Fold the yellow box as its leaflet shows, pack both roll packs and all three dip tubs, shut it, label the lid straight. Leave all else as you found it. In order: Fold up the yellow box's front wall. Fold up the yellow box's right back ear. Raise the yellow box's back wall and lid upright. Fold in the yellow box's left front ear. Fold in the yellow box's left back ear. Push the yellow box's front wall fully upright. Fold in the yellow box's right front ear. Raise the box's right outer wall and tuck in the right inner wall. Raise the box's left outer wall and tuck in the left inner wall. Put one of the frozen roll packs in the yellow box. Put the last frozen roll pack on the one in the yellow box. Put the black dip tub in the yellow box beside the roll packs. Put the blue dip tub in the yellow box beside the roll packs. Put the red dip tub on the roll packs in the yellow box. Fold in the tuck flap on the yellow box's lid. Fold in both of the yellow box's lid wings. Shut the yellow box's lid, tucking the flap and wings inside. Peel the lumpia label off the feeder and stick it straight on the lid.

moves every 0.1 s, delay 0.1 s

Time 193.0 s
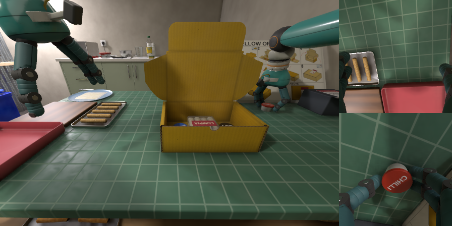C526 R600549371519598508461500592035t500474646i512526647m488525647e588481292 L451516316514598510484513402126t500575645i512426647m488426646e383481271 E500526

Rt500509496i500494497m500494497
Rt500515494i500491496m500490496
Rt500515494i500489496m500489496
Rt500515495i500487497m500488497
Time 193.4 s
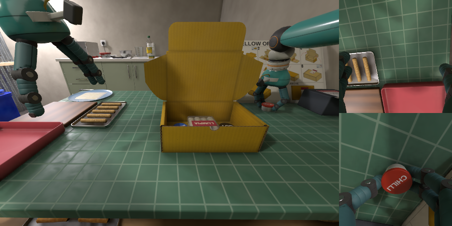C526 R600549371519598508461500592031t500476645i512525646m488524646e588481292 L451516316514598510484513402126t500575645i512426647m488426646e383481271 E500526

hold
hold
R498486500
R495471498
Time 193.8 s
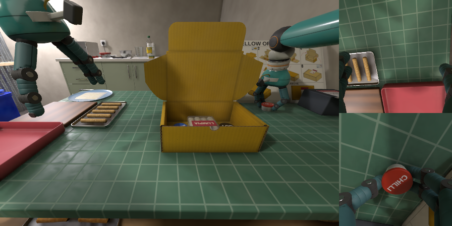C526 R600549371519598508461500592030t500477645i512525646m488523646e589480292 L451516316514598510484513402126t500575645i512426647m488426646e383482271 E500526

R493459492e525480493
R491459485499499500500e529479489
R490467474
R489478464500498500500
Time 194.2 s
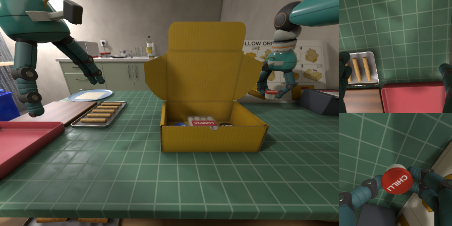C526 R596531367519598509460500592030t500477645i512525646m488523646e602472287 L451515316514598510484513402126t500575645i512426647m488426646e383481271 E500526

R489485456500498500500
R487489448499498501500
R482492446499497501500
R476494452499497500500e520492480
